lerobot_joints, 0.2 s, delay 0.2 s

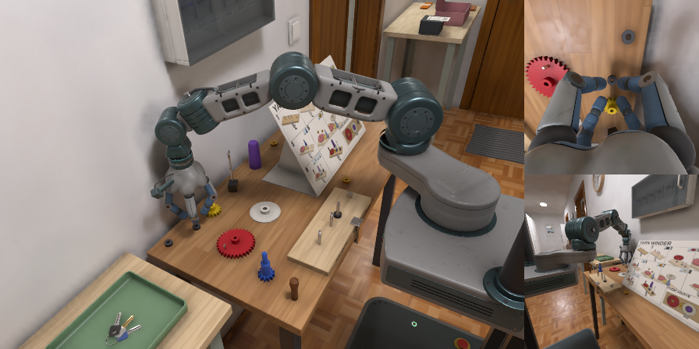R joints 31 -62 64 52 0 65 76, 652 181 819, -1 0 -100, 71 -71 0, 31, tips 0 -25 157, 26 0 157, 0 25 158, -26 0 158. Torso joints 578. Base. Camera 56 713 1500, 45 -66 -60, -85 -52 -7
{"j1.pos": 31.1, "j2.pos": -61.6, "j3.pos": 63.6, "j4.pos": 52.2, "j5.pos": -0.4, "j6.pos": 64.5, "j7.pos": 75.8, "grip.pos": 20, "thumb_x.pos": 0.0, "thumb_y.pos": -25.0, "thumb_z.pos": 157.2, "index_x.pos": 25.8, "index_y.pos": 0.0, "index_z.pos": 157.1, "middle_x.pos": 0.0, "middle_y.pos": 25.4, "middle_z.pos": 157.6, "ring_x.pos": -25.7, "ring_y.pos": 0.0, "ring_z.pos": 157.5, "t1.pos": 577.6, "forward.pos": 0.0, "left.pos": 0.0, "turn_left.pos": 0.0}

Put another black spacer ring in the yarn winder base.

{"j1.pos": 30.5, "j2.pos": -61.0, "j3.pos": 64.2, "j4.pos": 51.4, "j5.pos": -0.1, "j6.pos": 64.4, "j7.pos": 75.4, "grip.pos": 19, "thumb_x.pos": 0.0, "thumb_y.pos": -25.0, "thumb_z.pos": 157.2, "index_x.pos": 26.2, "index_y.pos": 0.0, "index_z.pos": 157.4, "middle_x.pos": 0.0, "middle_y.pos": 25.0, "middle_z.pos": 158.0, "ring_x.pos": -26.0, "ring_y.pos": 0.0, "ring_z.pos": 157.1, "t1.pos": 577.3, "forward.pos": -0.1, "left.pos": 0.0, "turn_left.pos": 0.0}
